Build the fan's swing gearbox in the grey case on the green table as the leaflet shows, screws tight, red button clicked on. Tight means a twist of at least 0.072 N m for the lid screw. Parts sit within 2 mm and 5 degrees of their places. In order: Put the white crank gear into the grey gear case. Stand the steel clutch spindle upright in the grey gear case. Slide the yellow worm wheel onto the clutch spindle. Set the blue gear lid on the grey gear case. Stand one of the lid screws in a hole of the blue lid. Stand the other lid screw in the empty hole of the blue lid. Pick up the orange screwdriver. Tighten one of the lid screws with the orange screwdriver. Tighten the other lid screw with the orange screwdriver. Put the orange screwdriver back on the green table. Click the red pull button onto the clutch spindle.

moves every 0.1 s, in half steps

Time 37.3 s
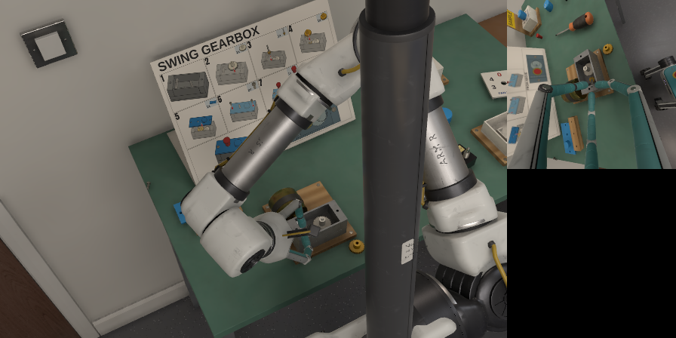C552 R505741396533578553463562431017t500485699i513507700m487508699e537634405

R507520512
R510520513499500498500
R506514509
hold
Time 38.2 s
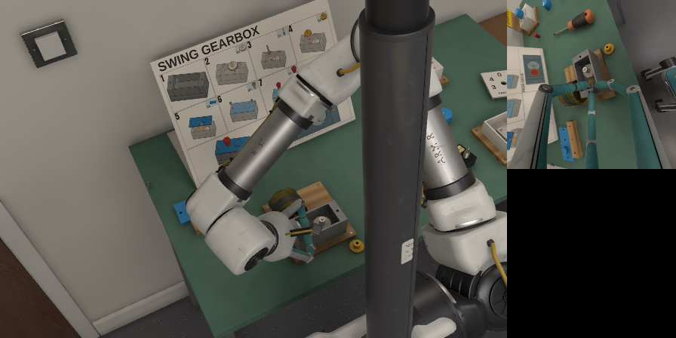C552 R506744398534578552464562431012t500488699i510506700m489507699e537636407

Rt500504500m504497500
Rt500504500i495497499m504497500
Rt500504500i495497500m504497500
Rt500504500m504498500
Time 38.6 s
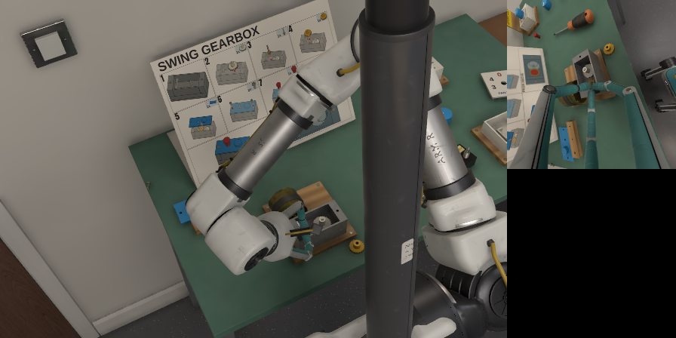C552 R506744398534578552464562431003t500492699i506504700m492504700e537636407

Rt500502499i497498498m503498498
Rt500505498i492495496m509495496
Rt500507497i490494495m510494495
Ri491495496m509495496
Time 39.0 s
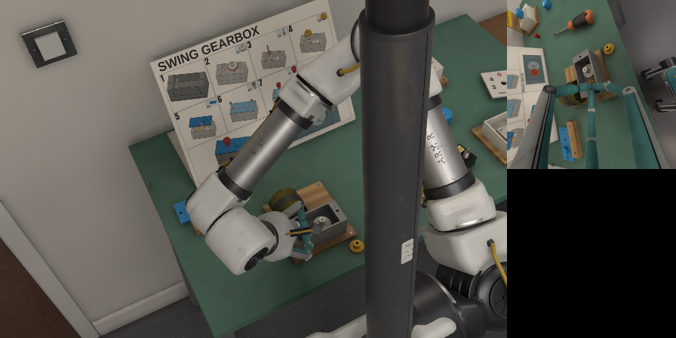C552 R506744398534578552464562431001t500492699i505503699m493504699e537636407

hold
Rt500506498
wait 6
R499498498
R502498499499500503500
R503496503495500504500
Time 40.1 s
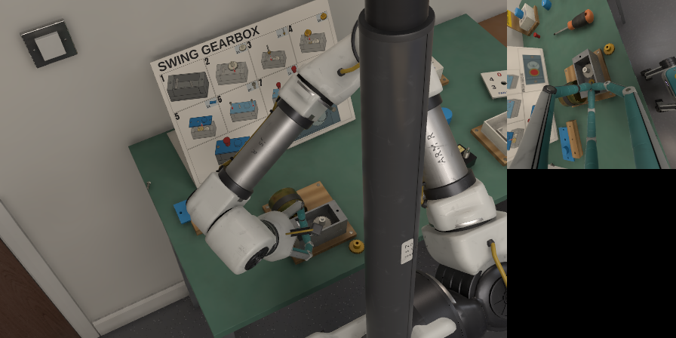C552 R506744398534578552464562430001t500492699i505503699m493504699e537636407

R504492505490500508500
R508488510483500511500
R510486513476500516500
R514484518471500520500
